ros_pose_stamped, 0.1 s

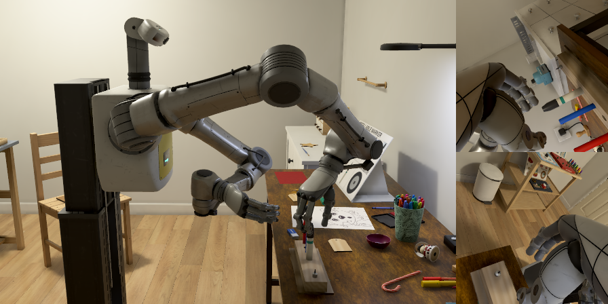R 546 -206 165, 0 2 -100, -79 -62 -1, 52, tips 13 17 134, 26 84 135, 7 85 135, -11 43 71. L 439 -79 151, 97 8 -21, -8 100 -1, 42, tips 14 -22 134, 25 -80 135, 6 -80 135, -11 -80 131. Base. Camera 368 -1306 622, -4 97 -23, 100 4 -1
right_pose: {position: {x: 0.5462, y: -0.2065, z: 0.1651}, orientation: {x: -0.899, y: 0.437, z: 0.004, w: 0.009}}
right_gripper: {position: 0.0516}
right_thumb: {thumb_x: 0.0131, thumb_y: 0.0169, thumb_z: 0.1337}
right_index: {index_x: 0.0256, index_y: 0.0845, index_z: 0.1352}
right_middle: {middle_x: 0.0068, middle_y: 0.0848, middle_z: 0.1354}
right_ring: {ring_x: -0.0107, ring_y: 0.0433, ring_z: 0.0709}
left_pose: {position: {x: 0.4393, y: -0.0787, z: 0.1506}, orientation: {x: -0.035, y: 0.777, z: 0.024, w: 0.628}}
left_gripper: {position: 0.0418}
left_thumb: {thumb_x: 0.0139, thumb_y: -0.0219, thumb_z: 0.1339}
left_index: {index_x: 0.0247, index_y: -0.0800, index_z: 0.1355}
left_middle: {middle_x: 0.0065, middle_y: -0.0797, middle_z: 0.1355}
left_ring: {ring_x: -0.0109, ring_y: -0.0804, ring_z: 0.1310}
base: {forward: 0.0000, left: 0.0000, turn_left: 0.000}

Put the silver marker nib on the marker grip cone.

right_pose: {position: {x: 0.5461, y: -0.2197, z: 0.1582}, orientation: {x: -0.978, y: 0.211, z: 0.004, w: 0.003}}
right_thumb: {thumb_x: 0.0130, thumb_y: 0.0172, thumb_z: 0.1337}
right_index: {index_x: 0.0258, index_y: 0.0842, index_z: 0.1351}
right_ring: {ring_x: -0.0107, ring_y: 0.0436, ring_z: 0.0705}
left_pose: {position: {x: 0.4394, y: -0.0787, z: 0.1507}, orientation: {x: -0.035, y: 0.777, z: 0.024, w: 0.628}}
left_thumb: {thumb_x: 0.0137, thumb_y: -0.0220, thumb_z: 0.1339}
left_index: {index_x: 0.0247, index_y: -0.0801, index_z: 0.1355}
left_middle: {middle_x: 0.0064, middle_y: -0.0794, middle_z: 0.1357}
base: {forward: 0.0000, left: -0.0001, turn_left: 0.000}
